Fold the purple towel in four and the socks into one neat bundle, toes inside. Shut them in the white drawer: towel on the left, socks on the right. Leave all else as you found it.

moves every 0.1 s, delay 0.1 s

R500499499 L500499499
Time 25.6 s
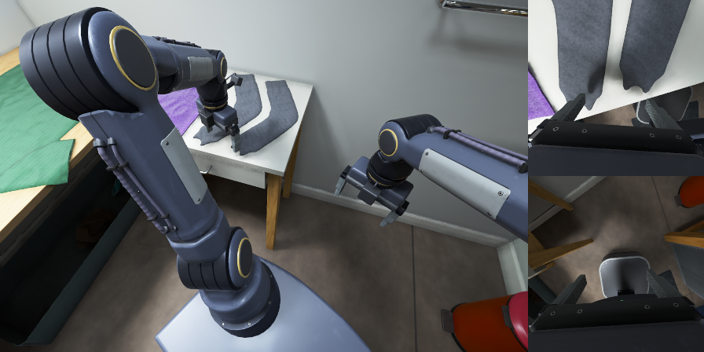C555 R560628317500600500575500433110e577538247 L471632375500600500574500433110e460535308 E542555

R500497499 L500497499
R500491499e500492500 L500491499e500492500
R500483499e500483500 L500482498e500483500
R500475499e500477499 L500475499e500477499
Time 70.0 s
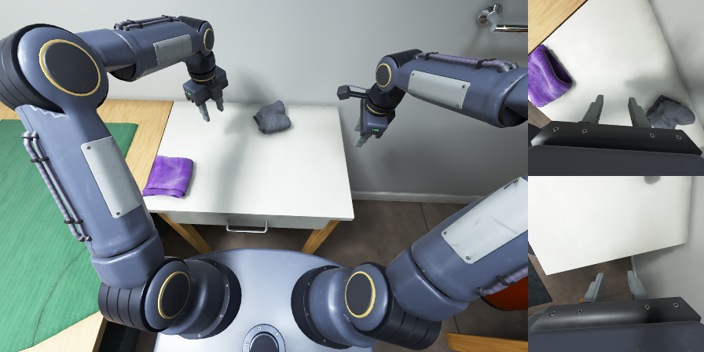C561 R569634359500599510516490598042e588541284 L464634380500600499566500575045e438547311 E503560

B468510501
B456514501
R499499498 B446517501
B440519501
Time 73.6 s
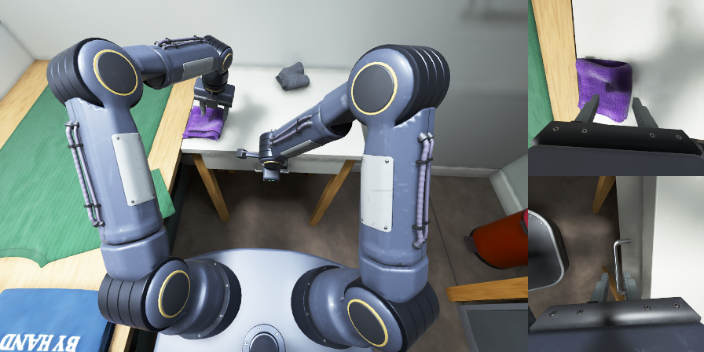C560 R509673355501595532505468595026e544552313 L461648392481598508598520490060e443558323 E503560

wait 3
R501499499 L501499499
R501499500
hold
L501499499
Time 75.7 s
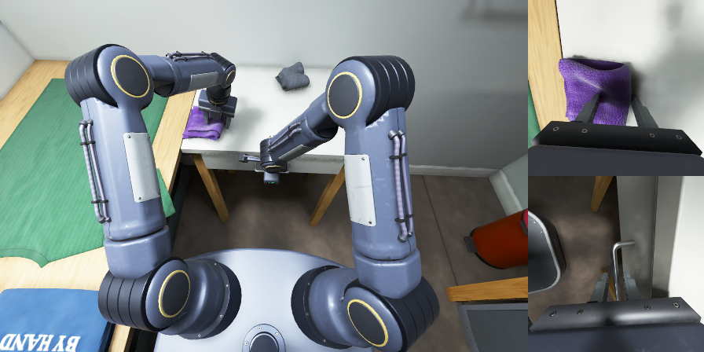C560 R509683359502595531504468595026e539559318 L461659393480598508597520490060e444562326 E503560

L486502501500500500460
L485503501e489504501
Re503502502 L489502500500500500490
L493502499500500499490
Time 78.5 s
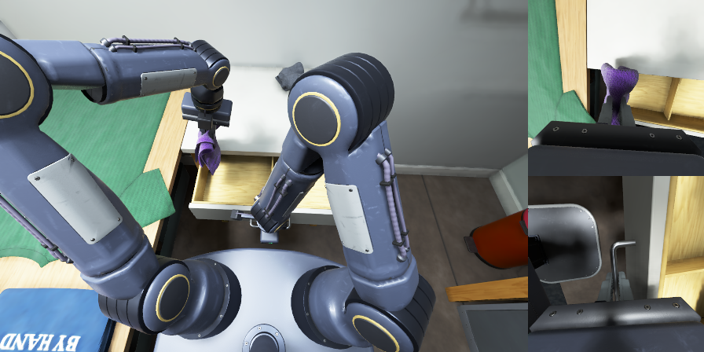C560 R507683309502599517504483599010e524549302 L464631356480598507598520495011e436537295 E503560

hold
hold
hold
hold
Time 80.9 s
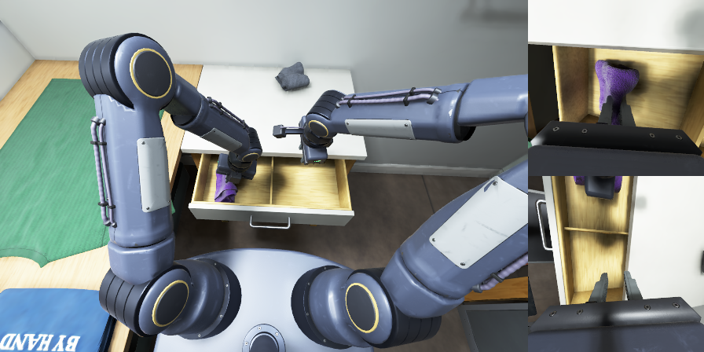C560 R531641356495595530488470595029e578540293 L477678346470595507595531497011e461556322 E503560

R506498569508495501500 L526515498500500503500
R505498569509495501500 L523512498501500503500
R505498569509495501500 L519509498e517513506
R505498569509496501500 L511504498e508508504
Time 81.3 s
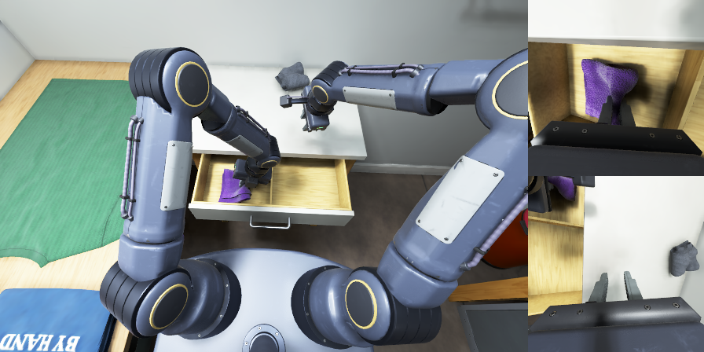C560 R534640385491591539483460590029e578550306 L487684346466594507594534497011e471562325 E503560

R504498570508496501500 L503501499500500501500e503504502
R503498569508495502500
R503499568509495502500 L499500499500500502500
R501505561508496501500
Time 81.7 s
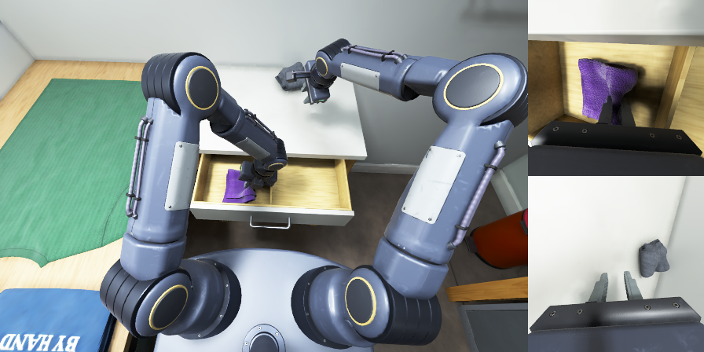C560 R537639413486587548478450584029e578565320 L489685346467594507594534497011e472563325 E503560

R496510554507497501500 L499499499
R493514540506497501500
R491513526505498500500
R492508512503499500500
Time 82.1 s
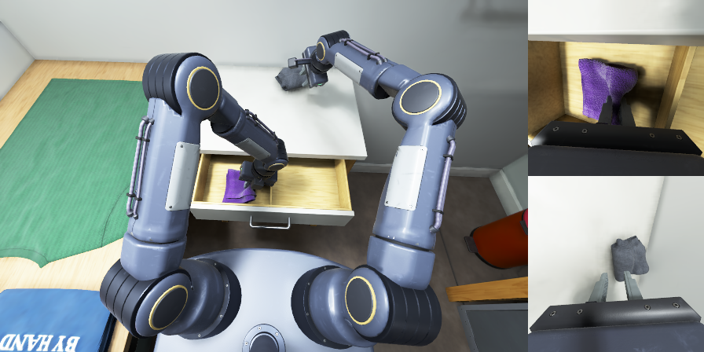C560 R537643433482582554475443578029e572580329 L489685345466594507594534497011e472563325 E503560

R495503503
hold
R499500499
hold
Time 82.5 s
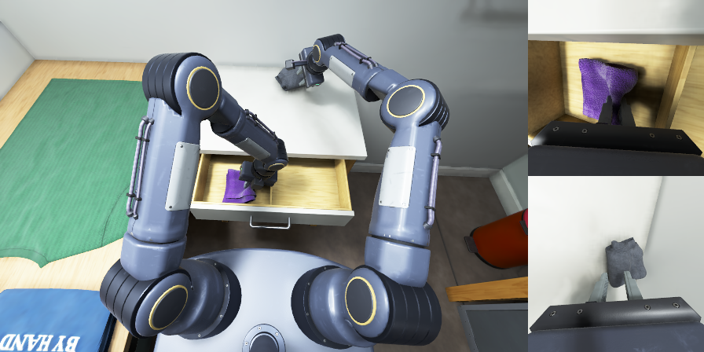C560 R535645436482581555475442577029e571581330 L489685345466594507594534497011e472563325 E503560

hold
R498498499 L499500500
hold
R498499499
hold
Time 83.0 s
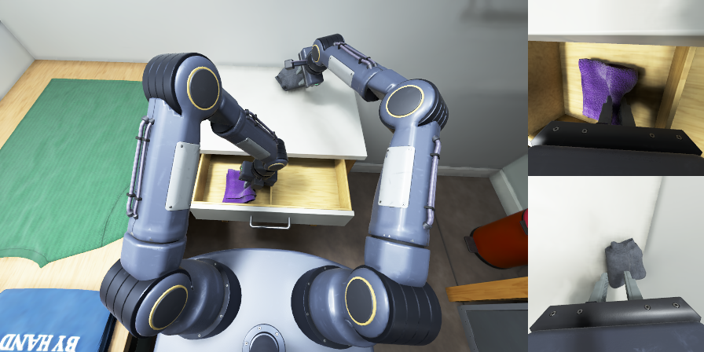C560 R535645436482581555475442577029e571581330 L489685346466594507594534497011e472563325 E503560

L499499499
hold
R500499499500500500540 L500499499500500500539
R500500499500500500540 L503499499
R499503500500500500540 L506499499
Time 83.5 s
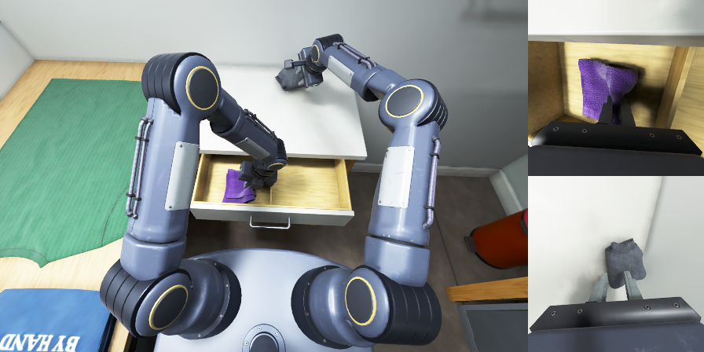C560 R535645436482581555475442577029e571581331 L489685346467594507594534496021e471563325 E503560

R498507502500500500540 L510499499
R498509505500500500540 L512497499
R497510506500500500528 L512495498
R497510506 L508489498500500499500
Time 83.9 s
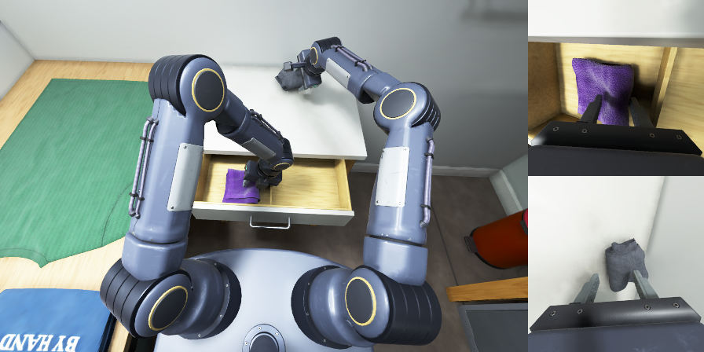C560 R534649438482581555475442577075e569585332 L494684345466594507594534497050e474563324 E503560

R497510506 L504481499501500496500
R497509506 L499471497501500493500
R496508506 L494463493500500490500
R497506504 L488462485500501489500
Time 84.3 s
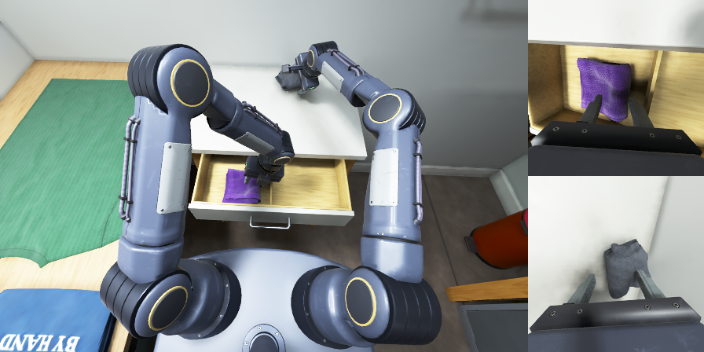C560 R533653441482582555475442578075e566590334 L494673344474596508597526497050e465554319 E503560

L481466477501501488500
L477473470501500488500
L476476468501500488500
L477479470500501489500
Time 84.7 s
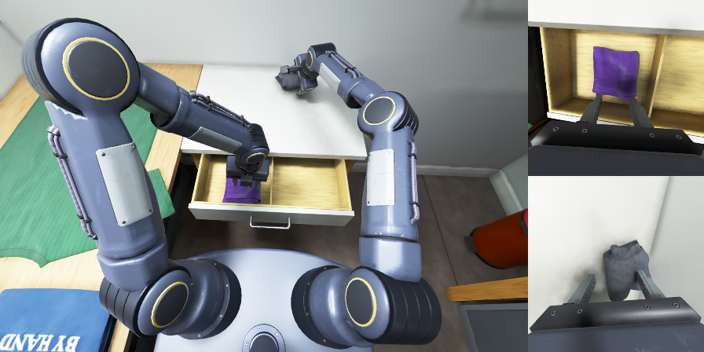C560 R533654441482581555475442578075e565592335 L486661333492599510600509496050e447541305 E503560

L481484475500501492500
L488490484500500495500
L495496492
hold
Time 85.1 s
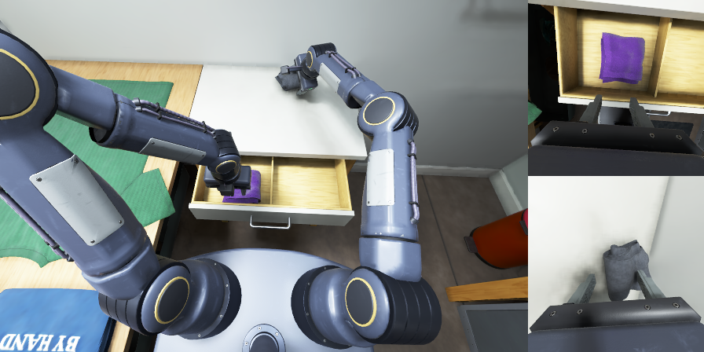C560 R533654442482581555475442577075e565592335 L480656326500599510600500495050e437537295 E503560

hold
R500499499
L500499499
hold
R501499499
L501499499
hold
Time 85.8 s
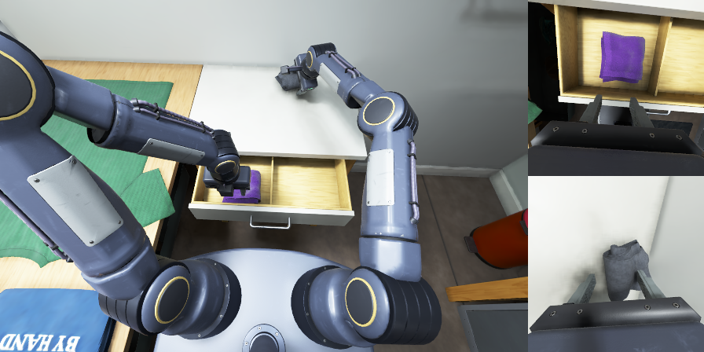C560 R533654442482581555475442577075e565592335 L480656326500600510600500495050e437537295 E503560

hold
R500498499
R500498499500500500460 L499499497
R500499499501500500460 L496500489
R500500499501500500460 L493501479
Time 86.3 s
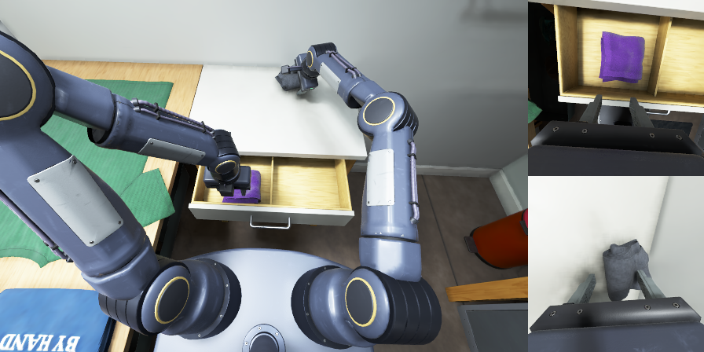C560 R533654442482581555475442577075e566592335 L480656325500600510600500495050e437537294 E503560

R500501499500500500500 L491502474
R500502499500500500460 L491503473
R499503499500500500460 L492507475
R500504498500500500461 L492512477
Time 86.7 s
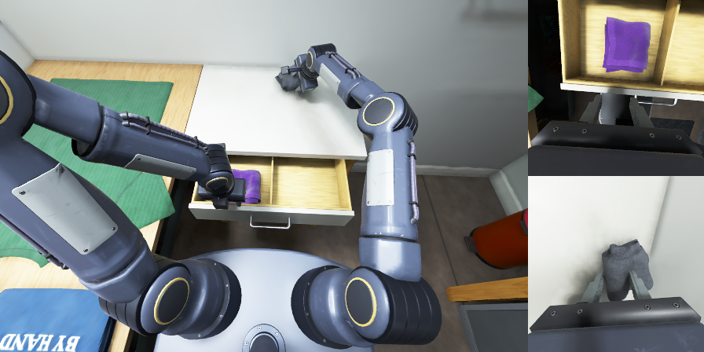C560 R533655442482581556475441577035e566592335 L477657315500599510600500495050e437535289 E503560

R500505498 L494518483e509504514
R501505499 L496523488
R500505499 L499526493
R500506498 L500526496
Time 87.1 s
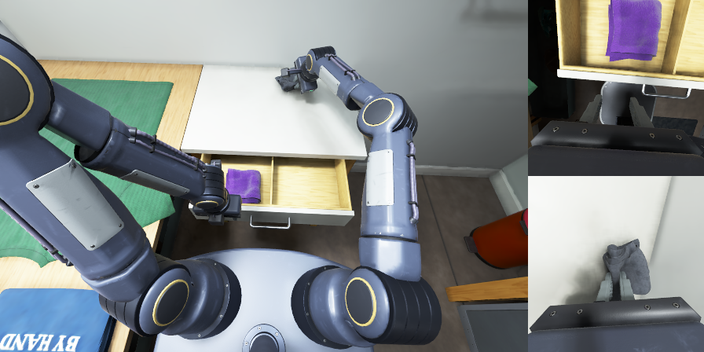C560 R533656442482581556475441577010e566593335 L475666309500600510600500495050e443537297 E503560

R500506498 L500525498
R500507498 L500523498
R500507498 L500514499
R500505497 L500505499
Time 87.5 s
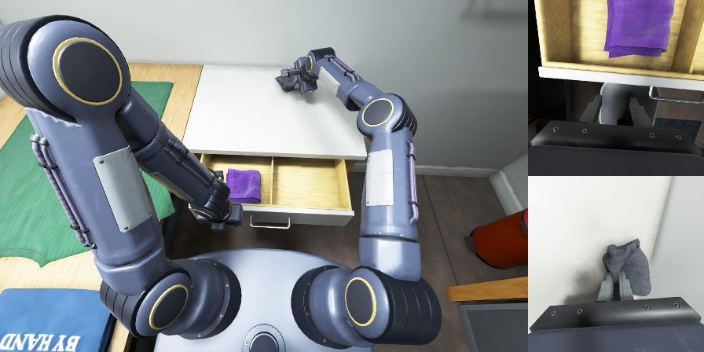C560 R533657442482580556475441577010e566593336 L475676309500600509600501495050e454542307 E503560

R501495495498505500500
R503483493497511501500
R505470489497516502500
R507462485498518503500
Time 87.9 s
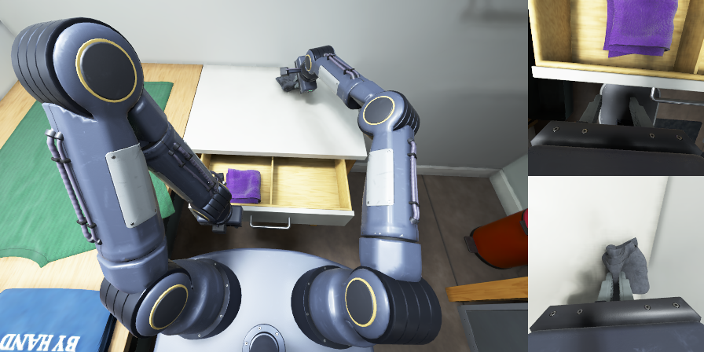C560 R534653440486582556483443580010e565586333 L475676308500600510600500496050e454542307 E503560

R509460476498520504500e503458483
R513461467498523504500e505453478
R515464459497525504500
R516470456497525505500 L500500499
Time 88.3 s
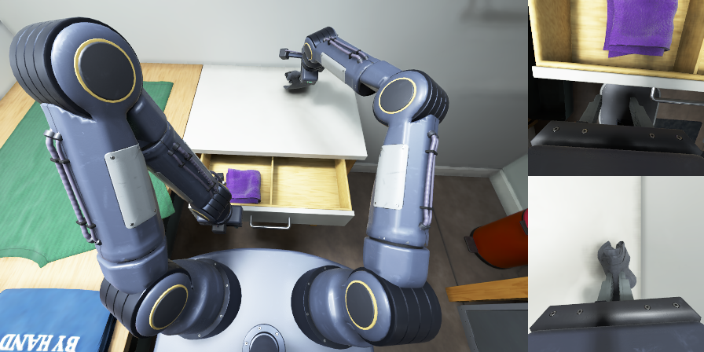C560 R538637430499583556510445583009e566567324 L475676308500600510600500495050e454542307 E503560

R516474452497526505500
R515478448496526505500
R512486446496525504500
R511493444497526504500
